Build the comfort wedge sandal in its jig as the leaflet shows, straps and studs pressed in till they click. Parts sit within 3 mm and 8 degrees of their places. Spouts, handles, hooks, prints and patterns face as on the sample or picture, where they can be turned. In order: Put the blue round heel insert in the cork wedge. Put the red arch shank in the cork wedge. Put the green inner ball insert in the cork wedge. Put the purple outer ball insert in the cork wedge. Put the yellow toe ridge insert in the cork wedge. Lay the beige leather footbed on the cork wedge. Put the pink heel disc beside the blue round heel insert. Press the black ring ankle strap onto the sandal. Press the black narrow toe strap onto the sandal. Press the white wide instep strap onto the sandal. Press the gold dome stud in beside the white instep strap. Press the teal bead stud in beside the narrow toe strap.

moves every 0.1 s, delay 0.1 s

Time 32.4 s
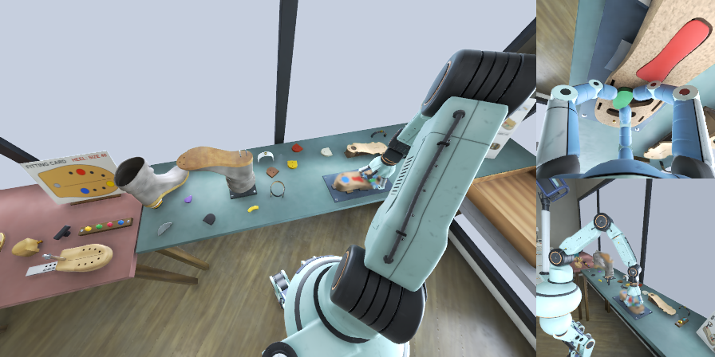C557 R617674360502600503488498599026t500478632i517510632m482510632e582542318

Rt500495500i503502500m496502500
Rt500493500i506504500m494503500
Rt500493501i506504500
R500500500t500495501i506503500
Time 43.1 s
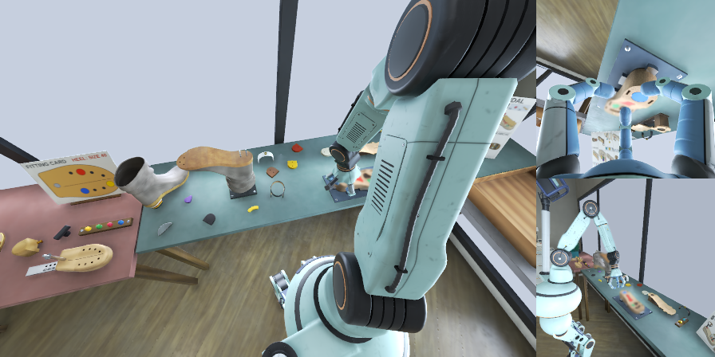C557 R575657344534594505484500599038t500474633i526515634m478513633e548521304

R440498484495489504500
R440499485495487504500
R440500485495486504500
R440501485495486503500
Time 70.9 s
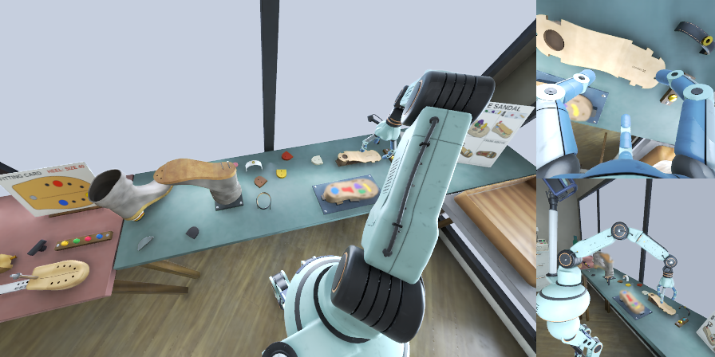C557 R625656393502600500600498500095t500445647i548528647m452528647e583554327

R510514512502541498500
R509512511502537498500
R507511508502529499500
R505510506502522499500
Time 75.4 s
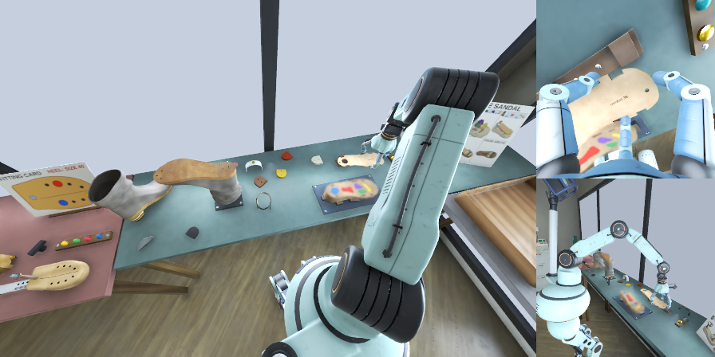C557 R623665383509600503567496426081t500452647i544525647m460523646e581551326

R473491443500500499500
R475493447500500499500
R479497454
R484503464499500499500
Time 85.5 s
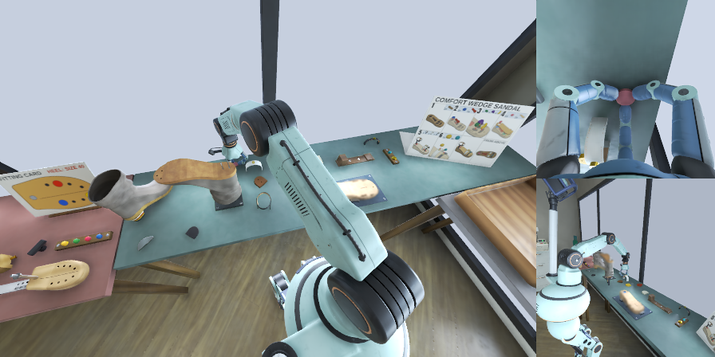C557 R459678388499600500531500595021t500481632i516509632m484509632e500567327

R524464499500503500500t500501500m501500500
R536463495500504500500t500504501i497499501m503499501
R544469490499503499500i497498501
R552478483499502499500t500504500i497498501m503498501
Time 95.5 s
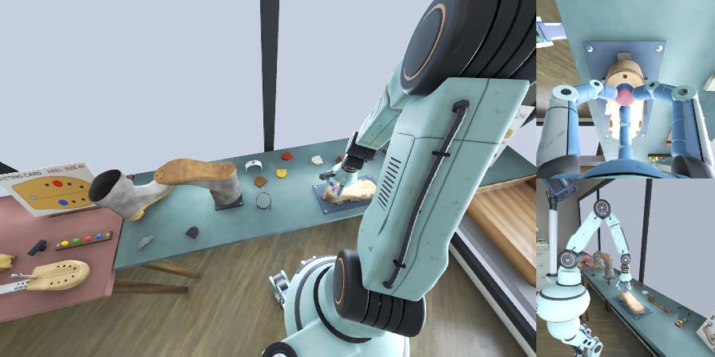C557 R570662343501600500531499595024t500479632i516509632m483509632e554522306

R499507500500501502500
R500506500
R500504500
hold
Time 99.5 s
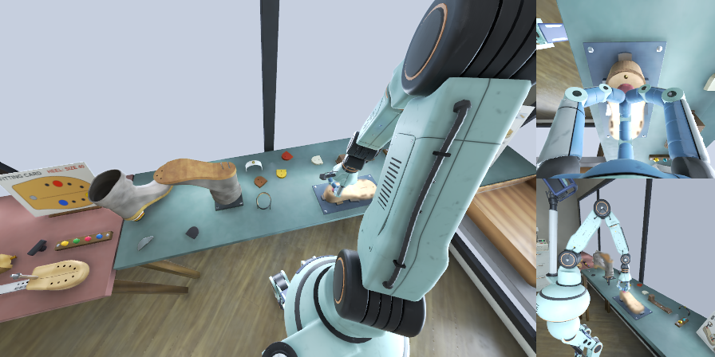C557 R570662342500600500532500595001t500491632i507504633m493504633e554522305

Rt500505500
Rt500501499i497499498m503499498
Rt500503498i495497496m505497496
Ri494497496m506497496
hold
R500502500
R500504501
R499506501
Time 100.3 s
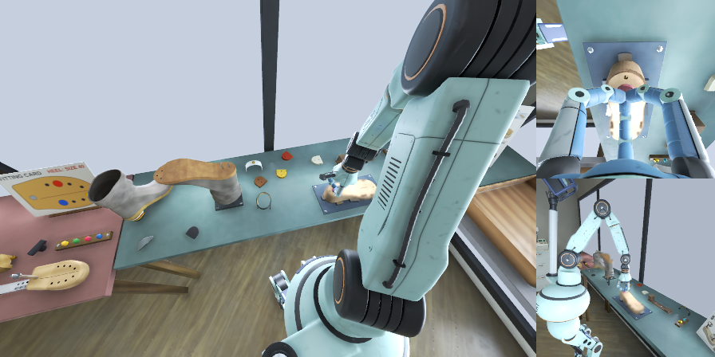C557 R570662342500600500532500595000t500492633i506504634m493503634e554522305

R500506500
R500505499i495497497
R501506499
hold
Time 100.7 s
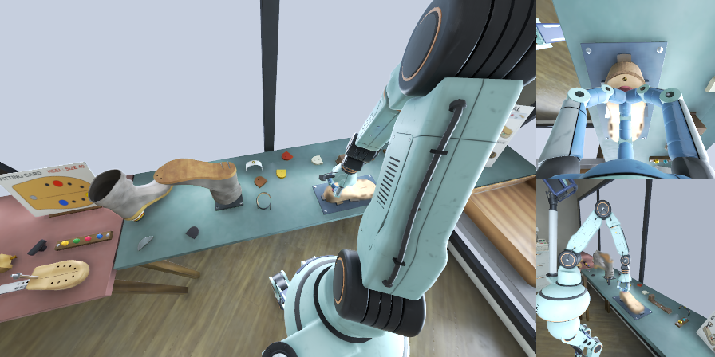C557 R570663343500600501532499595000t500492632i506503633m494503633e555523307

R501506499m504498498
Rt500505497i492495495m508496495
Rt500511492i484491487m516491487
Rt500516488i478488479m522488479
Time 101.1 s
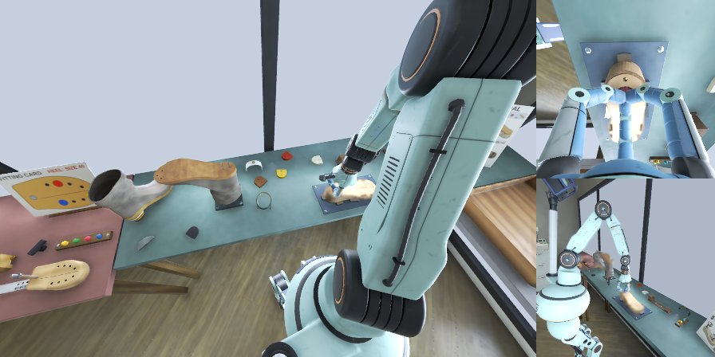C557 R570664343500600501532499595000t500493632i506503632m494503633e555523307

Rt500516488i478488479m522488479
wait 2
R500496499t500513490i481489482m519489482
R499489499t500503495i492496491m508496491
R499486500t500491500i506504498m494504498
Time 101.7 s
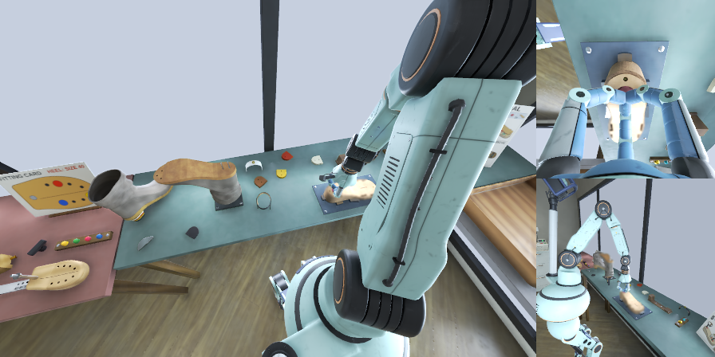C557 R570663342500600500532500595000t500494632i505503632m495503633e555523307

R500488500t500487502i511507500m489507500
R500493501t500489503
Rt500494501i507504502
R500500500
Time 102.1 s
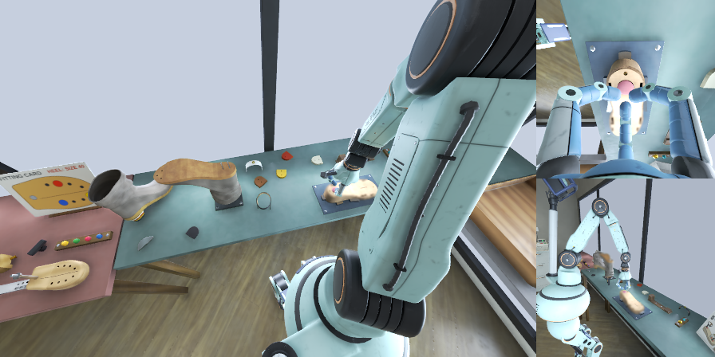C557 R570659343500600501532499595017t500482633i513508631m487508632e554520303

hold
hold
hold
R499493500500499500500t500495500i505503500m495503500
R495485499500497500500t500486503i516509506m485509506
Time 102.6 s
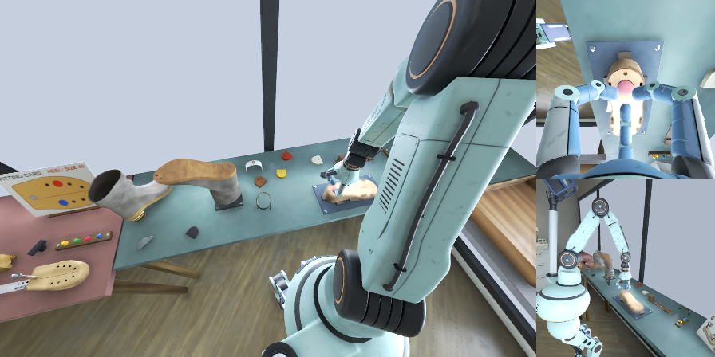C557 R570658342500600500531500595022t500481633i516509632m484510632e554520303

R483482497500491500500t500482510i521512514m479512514
R469484494500484500500t500481513
R456489493500478500500i510506508
R448495492500474500500
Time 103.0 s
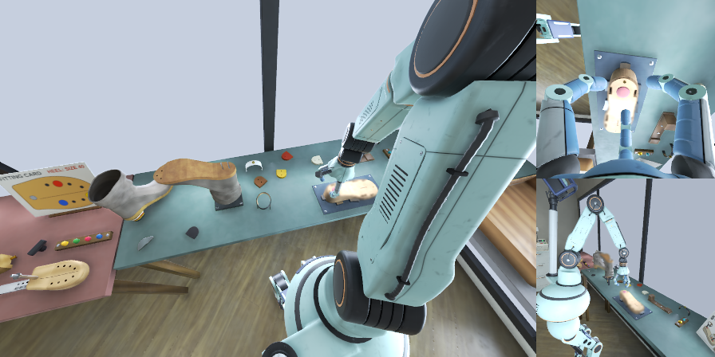C557 R557651341500600501510499600070t500458645i538522646m462522646e547515294

R444498491500471500500
R444499491500471501500
R444499491499472501500t500499500
R444500491499471501500
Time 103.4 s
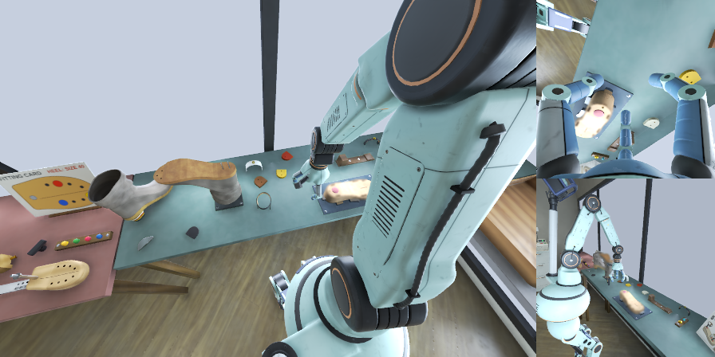C557 R536650337501600501472499596073t500456646i539523647m462522646e540514291

R444501491500471501500
R444502491500472501500
R447503492499473501500
R452504493499475501500
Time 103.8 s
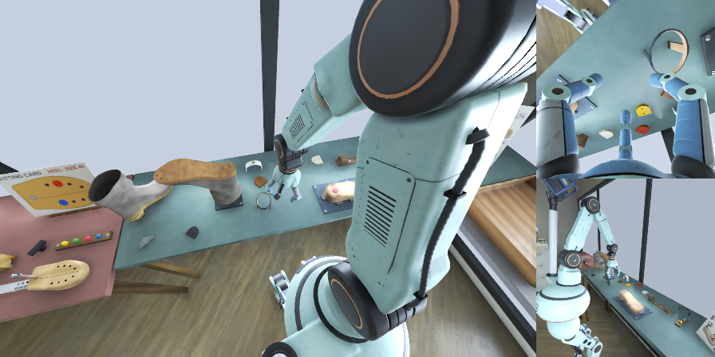C557 R512650333501600501435500576073t500456647i539523647m462522646e532514290

R461506494500480501500
R470509495500485501500
R481509497500491501500
R491508499500496501500
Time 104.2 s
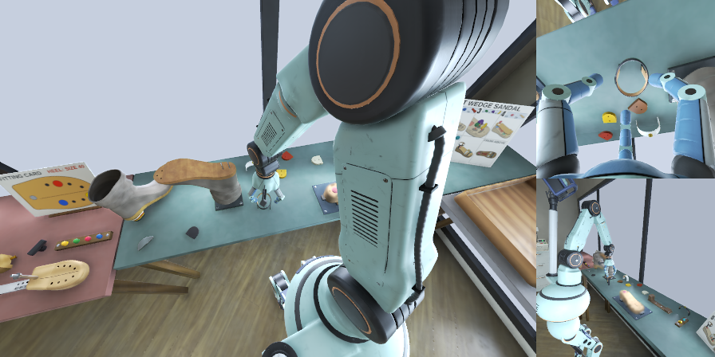C557 R496653331500600500417500555073t500456647i539523647m462522646e524517292

R497505500500498500500
hold
hold
hold
hold
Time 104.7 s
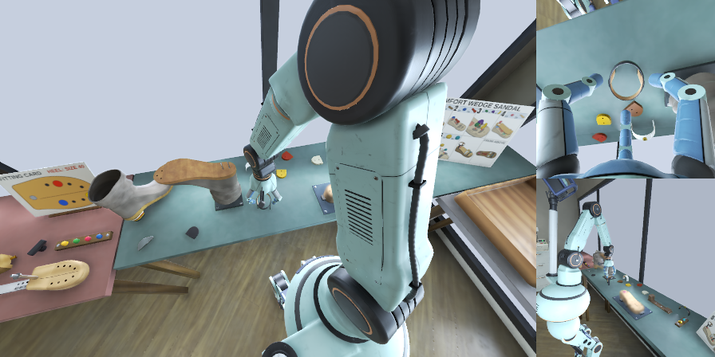C557 R495655331500600500415500553073t500456647i539523647m462522646e522519294

R500504500500501501500
R499509500
R499514500500502500500
R499515500
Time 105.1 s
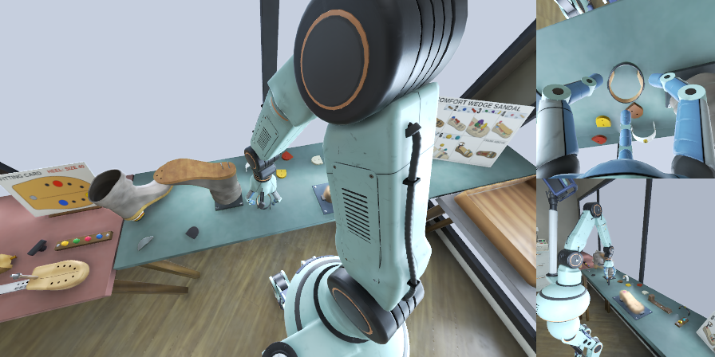C557 R495658331500600500416499554073t500456647i539523647m462522646e521519295

R499512500
R500508500
hold
hold
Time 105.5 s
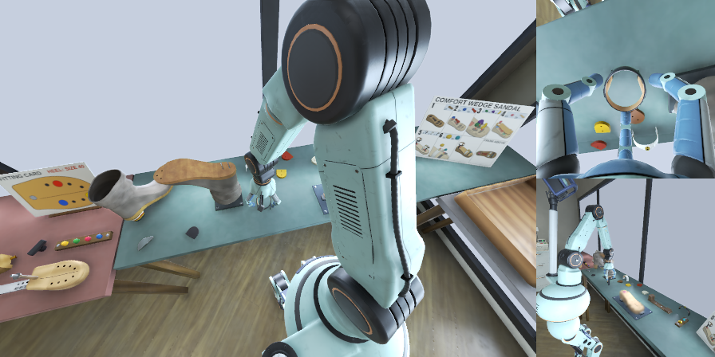C557 R494662331500600501417500555073t500456647i539523647m462522646e519522298

hold
Rt500505495i496497495m505497494
hold
Rt500505494i496497494m504498494
Rt500504494i496498494m503498494
Rt500504498i497499500m502499500
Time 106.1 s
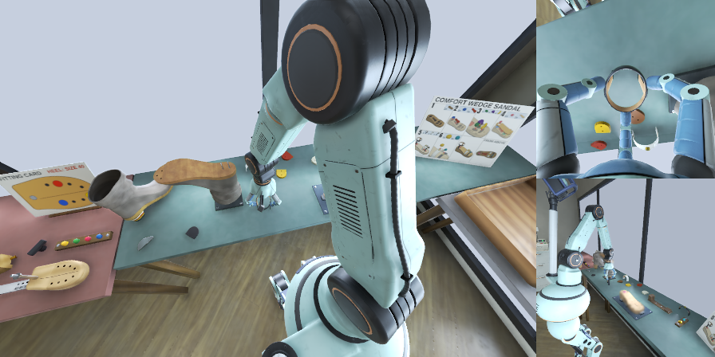C557 R494662331500600501417500555063t500460642i535520642m467519641e519522298

Rt500507500i491495500m508495500
Rt500512499i485491498m515491498
Rt500513497i482489494m517490494
Rt500513496
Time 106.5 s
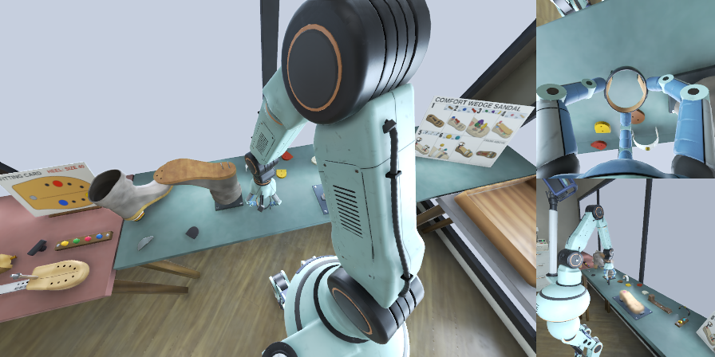C557 R494662331500600501417500555060t500462641i533520642m468519641e519522298

Ri483490494
hold
hold
R501494500
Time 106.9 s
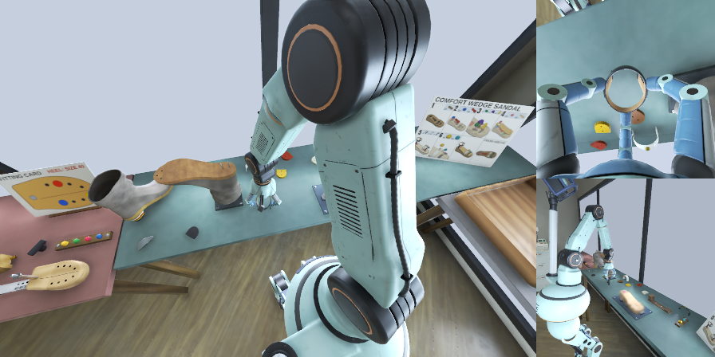C557 R494662331500600501417500555059t500462641i533519642m469518640e519522298

R503487501500502500500
R513481502500507500500
R526478504500513500500
R538481506500518500500
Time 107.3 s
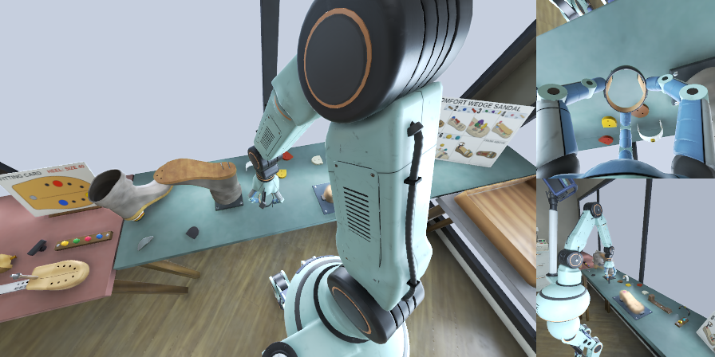C557 R499656331500600501421499561059t500462641i533519642m469518640e522519295

R545485507500522500500
R549488507500524500500
R550490508500525499500
R551490509500525499500
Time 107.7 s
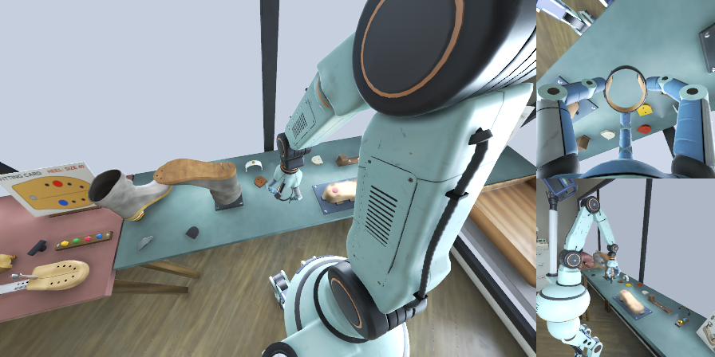C557 R518649334499600501445499584059t500462641i533519642m469518640e533514290

R551491508500525499500
R551491508500525499500
R550492508500525499500
R551492508500525499500
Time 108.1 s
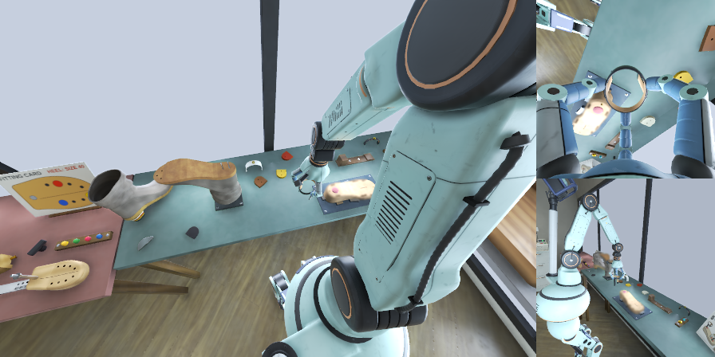C557 R540645338499600501480499598059t500462641i533519642m469518640e540512287

R550493509500524499500
R545495508500522499500
R540498507500520499500
R533501506500516499500
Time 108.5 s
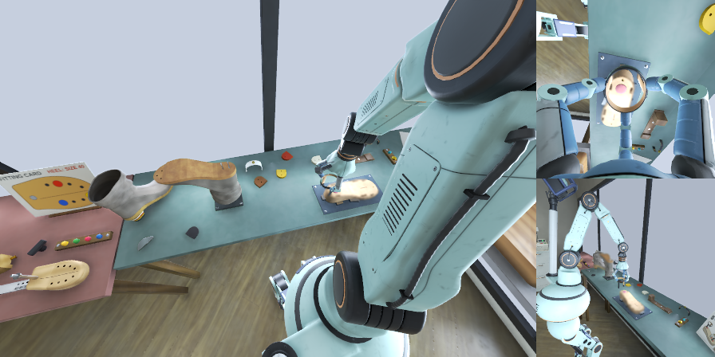C557 R561643341499600501515499599059t500462641i533519642m469518640e547512288

R525503504500512500500
R515504503500508500500i484489494
R508505501500504499500
R503503501
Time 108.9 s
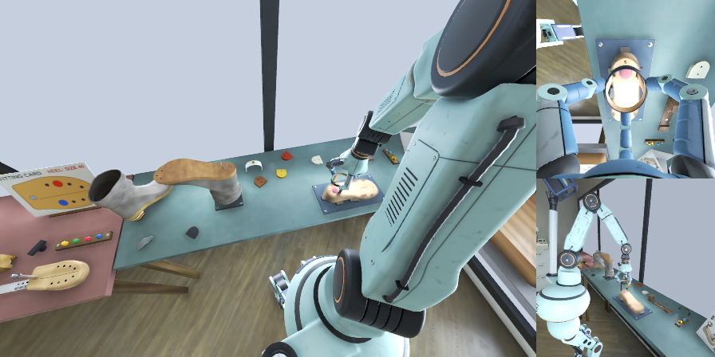C557 R571644342499600501531500595059t500462641i533519642m469518640e551514291

hold
hold
hold
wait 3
R500504500
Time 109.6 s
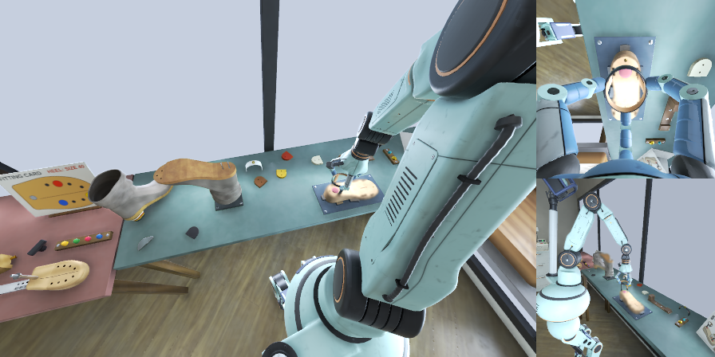C557 R571644343500600501531499595059t500462641i533518642m469518640e551514292

R501508500501500501500
R501509500
R500507500i483490494m514490495
R499506500
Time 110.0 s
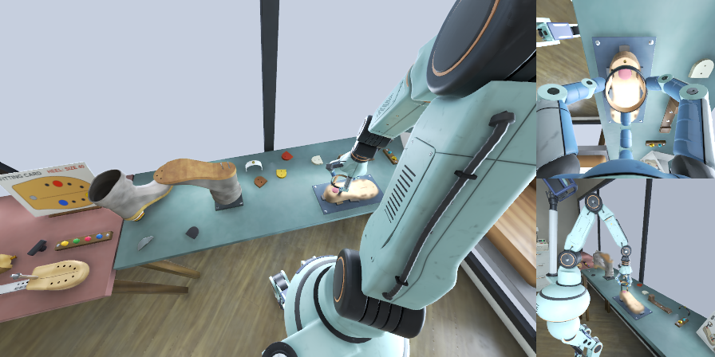C557 R571648343499600502531499595059t500462641i533518642m469518640e552515293

R500505500
hold
R500501500
hold
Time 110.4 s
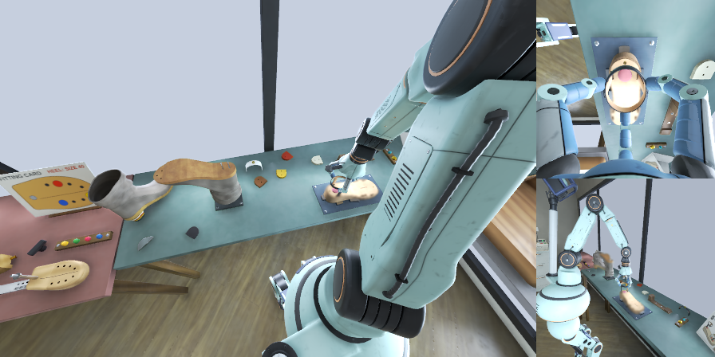C557 R571649343499600502531499595059t500462641i533519642m469518640e552516295

hold
R500504500t500517494i480488492m518489492
R500507500t500523491i473483487m526485487
R500510500t500524490i472482485m527484486
R500512500i472482486
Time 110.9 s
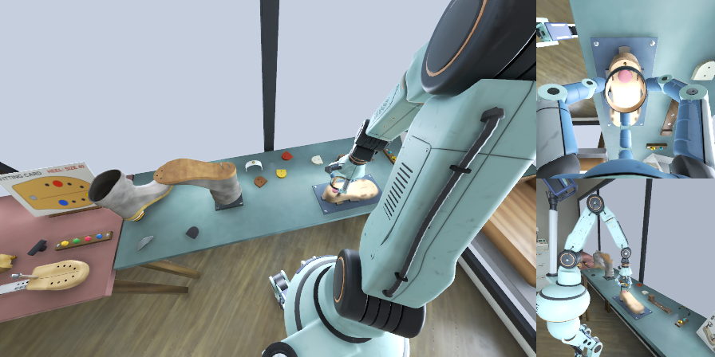C557 R571651343499600502531499595058t500463641i532519641m469518640e553516296

R500514500500499500500i472483487
R500515500
R499515500
hold
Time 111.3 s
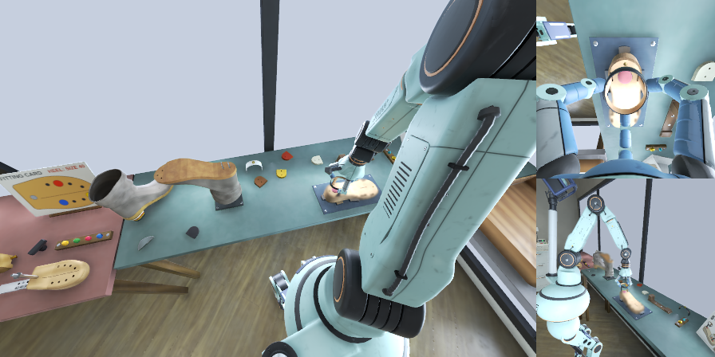C557 R571652343499600502530498595057t500463640i532519640m469517639e553517298

hold
R499507500
R499501500
R500497500
R500494500
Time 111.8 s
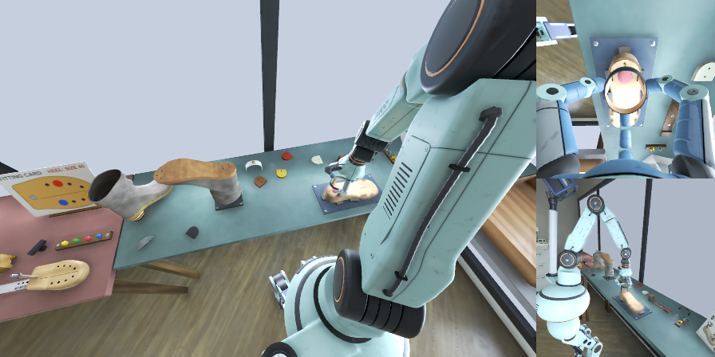C557 R571651343499600502530499595058t500462640i531519640m468517639e553517297

R499494500
hold
hold
hold
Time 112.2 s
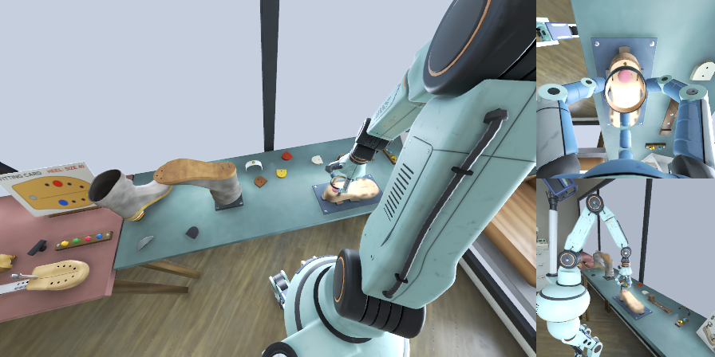C557 R571649343499600502530499595058t500462641i532519641m468517640e552516295

R500499500
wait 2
R500502500t500513496i485491495m515492495
R500504500t500499500i499500500m501500500
Rt500498503i502501503m499501503
Rt500496505i503501505m497501505
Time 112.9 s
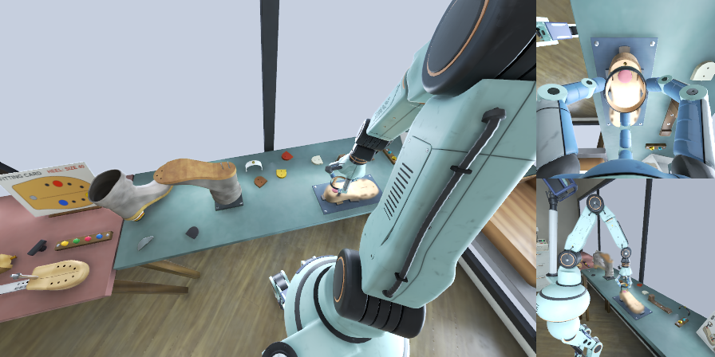C557 R571650343499600502530499595060t500462641i532520642m468518640e553516296

Rt500497505i503502505m497501506
R500500500i501501503
R500494500t500498501i501500501m499501502
R500487500i501500500m499502500
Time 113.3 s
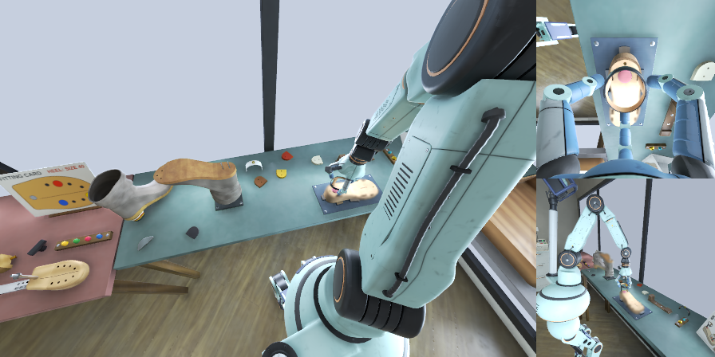C557 R571650343499600502530499595068t500457647i536522647m464520646e553516296

R500485500i502500500m499502500
R500488500m498502500
R500494500
hold
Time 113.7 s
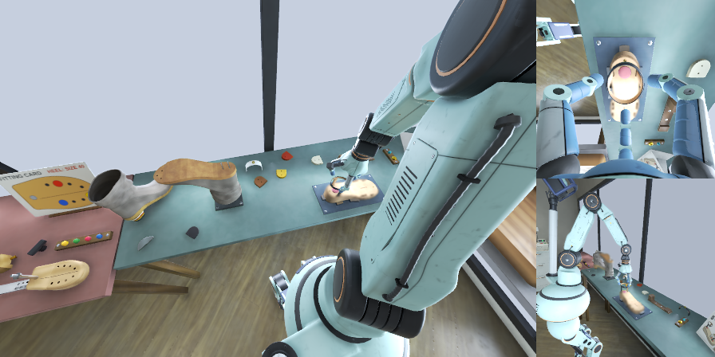C557 R571645343499600502530498595071t500456647i537522647m463521647e551514292

hold
R500495500t500504495i495497493m505497493
R500490500t500509491i490494486m511494486
R500487500499500500500t500511487i491495487
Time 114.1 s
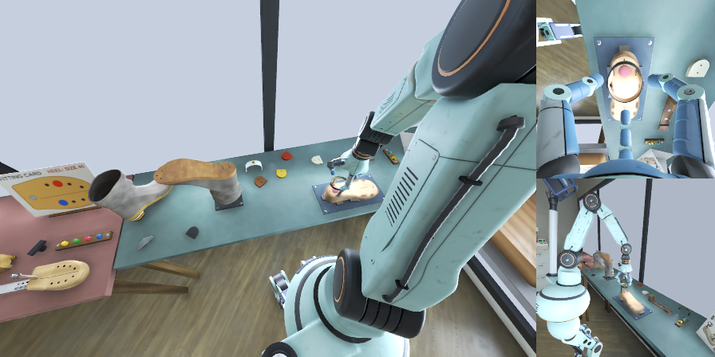C557 R571643343499600502530499595069t500457646i536521646m463521646e551513291

R500486500498500499500t500512490i492495492m509495492
R501487501i491495497m509495497
R500492500i489494499m509495499
R500496500t500503500i491495500m509495500
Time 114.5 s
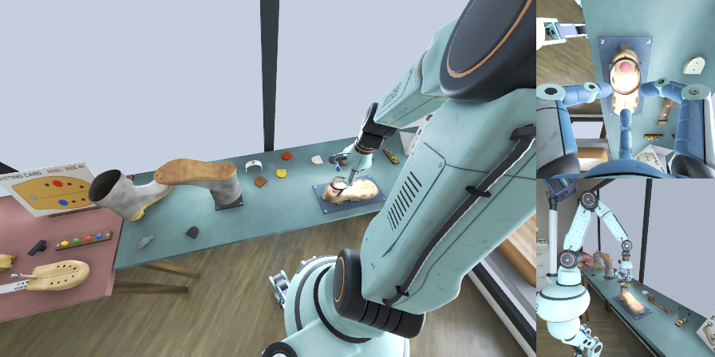C557 R571638343500600500530500595040t500472633i524514633m476514633e550512287

Rt500505500i496498500m504497500
R500500500t500506500i497498500m504498500
Rt500505500
Rt500504500
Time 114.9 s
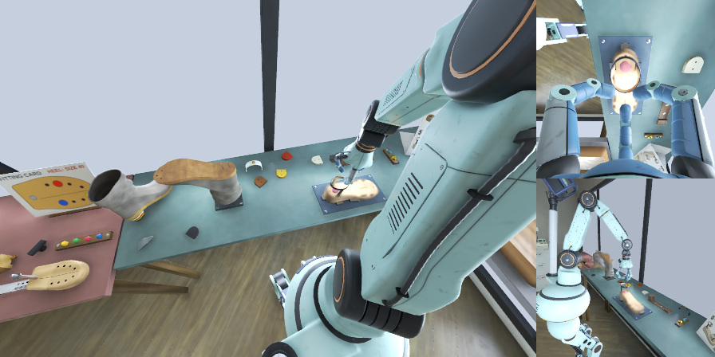C557 R571637343500600500530500595024t500478633i516509633m484509633e550512286

Rt500502500 B500497500
Rt500502498i497498498m503498498 B499492500
Rt500503500i500501500m500499500 B497485500
Rt500502500i501500500 B496479500
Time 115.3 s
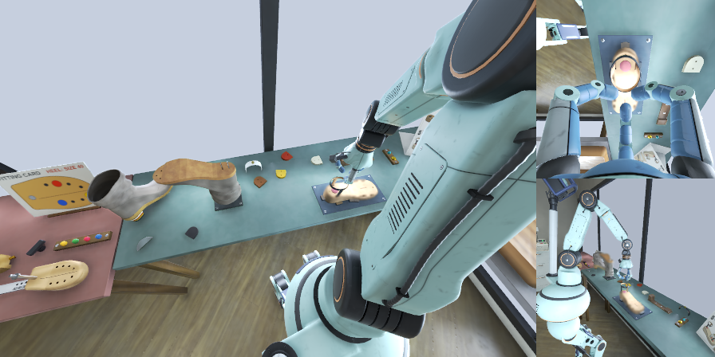C557 R571636343500600500530500595020t500480633i514508632m485509632e550511286

Rm499501501 B496473500
B496470500
B495467500
B495466500
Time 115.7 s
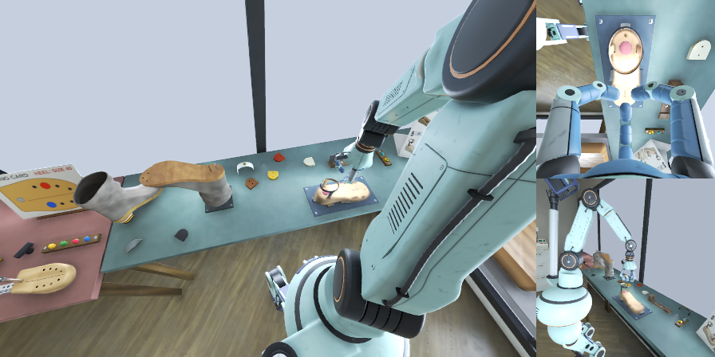C557 R571637343500600500530500595019t500482633i515508632m485509633e550512286

B495466500
B495467499
B495470499
B496474500
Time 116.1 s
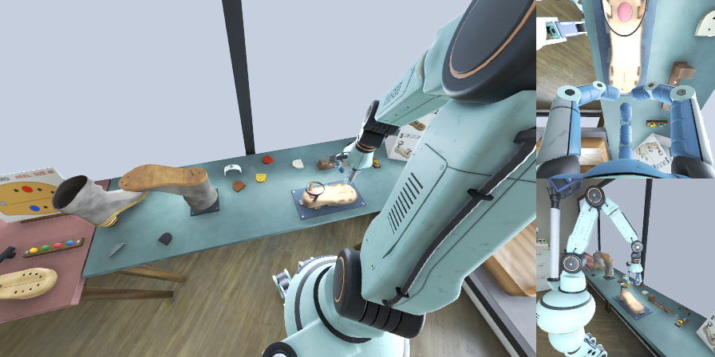C557 R571637343500600500530500595019t500482633i515508632m485509633e549512286

B497478500
B497484500
B498490500
hold
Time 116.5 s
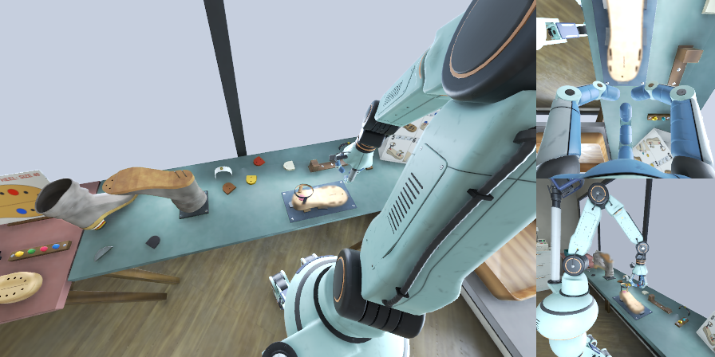C557 R571637343499600500530500595019t500482633i515508632m485509633e549512286

hold
R499499500 B500500500
R500493501500499500500
R503488504500498500500
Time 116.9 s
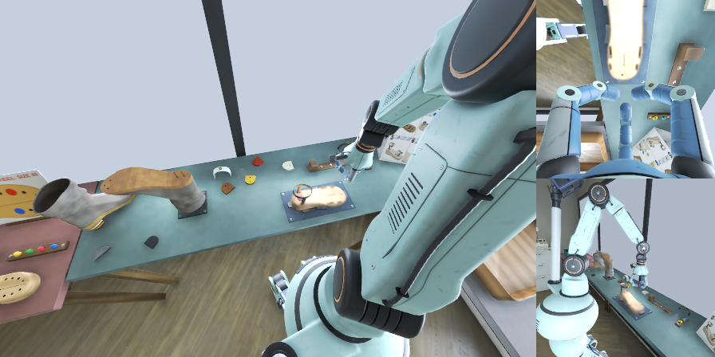C557 R571636343500600500530500595019t500482633i515508632m485509633e550511286

R507489515500492500500
R511495527500485500500
R516505538500479500500
R519513545500475500500
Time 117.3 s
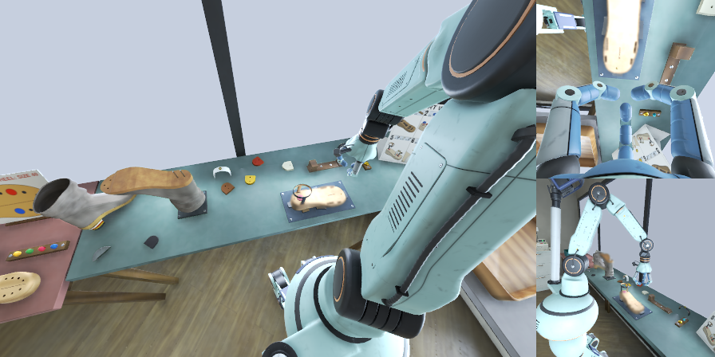C557 R574632349500600500518500598019t500482633i515508632m485509633e551512288

R521518548500473500500
R521519548501472500500
R520519548501473500500
R520520549501473500500
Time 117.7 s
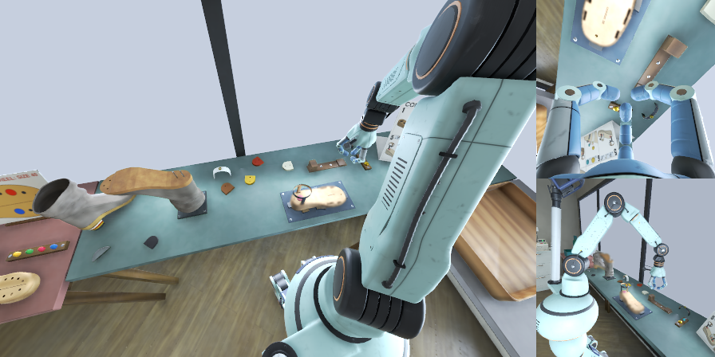C557 R584640372499600500474500596019t500482633i515508632m485509633e560526310

R520521548501473500500
R521521548501472500500
R521521548501473499500
R520522547501474499500
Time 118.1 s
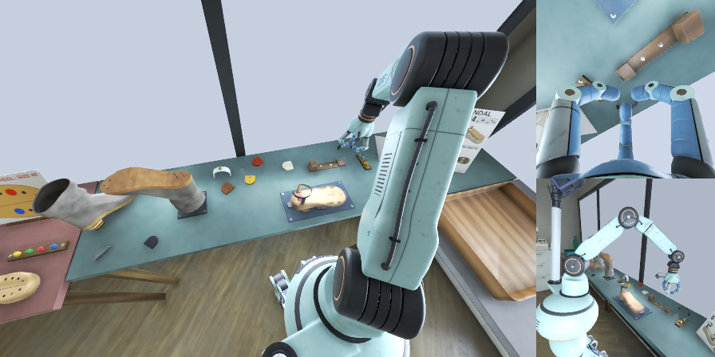C557 R592648390499600499441500581019t500482633i515508632m485509633e565539322

R519522544501475500500
R517522539501478500500
R513520531501482500500
R509518523501487500500
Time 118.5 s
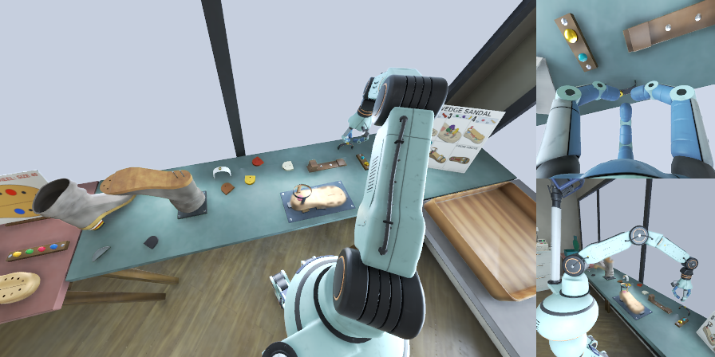C557 R600657409500600499416500554019t500482633i515508632m485509633e572561334

R506514514502493500500
R503510507501496500500
R501504503
R500502501
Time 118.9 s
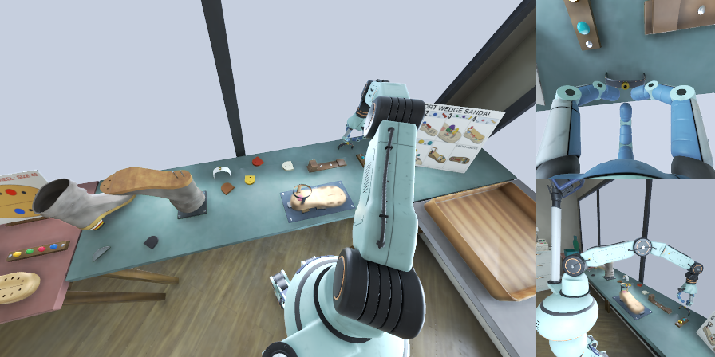C557 R603663416500600500409500542019t500482633i515508632m485509633e574573339

hold
hold
hold
R500504499501501500500
R500509499501502500500
